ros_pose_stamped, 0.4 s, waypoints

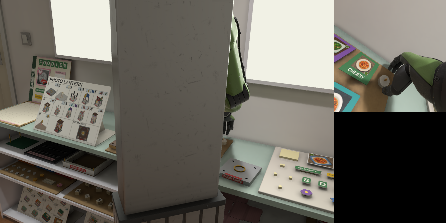R 486 -487 55, 0 -2 -100, 70 -72 1, 54, tips 15 12 124, 23 81 125, 6 81 125, -10 40 66. Base. Camera -716 208 685, 89 -30 -35, -31 -95 1
pose: {position: {x: 0.4859, y: -0.4875, z: 0.0555}, orientation: {x: 0.927, y: 0.375, z: -0.005, w: 0.008}}
gripper: {position: 0.0542}
thumb: {thumb_x: 0.0151, thumb_y: 0.0121, thumb_z: 0.1243}
index: {index_x: 0.0234, index_y: 0.0813, index_z: 0.1254}
middle: {middle_x: 0.0060, middle_y: 0.0812, middle_z: 0.1249}
ring: {ring_x: -0.0101, ring_y: 0.0402, ring_z: 0.0664}
base: {forward: 0.0000, left: 0.0000, turn_left: 0.000}

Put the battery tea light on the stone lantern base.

pose: {position: {x: 0.4858, y: -0.4875, z: 0.0266}, orientation: {x: 0.926, y: 0.376, z: -0.001, w: -0.001}}
gripper: {position: 0.0539}
thumb: {thumb_x: 0.0152, thumb_y: 0.0119, thumb_z: 0.1243}
index: {index_x: 0.0234, index_y: 0.0815, index_z: 0.1254}
middle: {middle_x: 0.0065, middle_y: 0.0804, middle_z: 0.1253}
ring: {ring_x: -0.0096, ring_y: 0.0401, ring_z: 0.0662}
